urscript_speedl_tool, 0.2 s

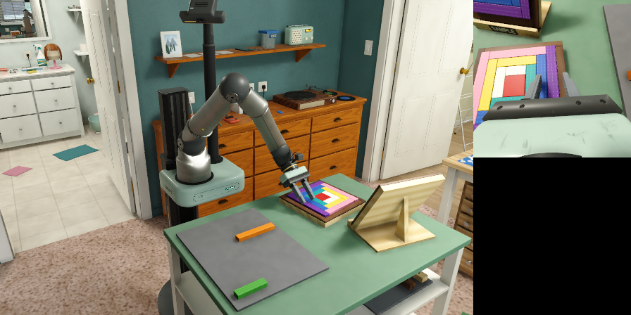R 258 726 1280, 44 68 -58, -79 0 -61, 42. Base. Camera 783, -1 40 92, 100 2 0

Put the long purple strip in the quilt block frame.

speedl(in_tool([0.094, 0.001, -0.091, 0.00, 0.00, 0.00]), a=5)
rq_move(93)
set_base([0.000, 0.000, 0.00])
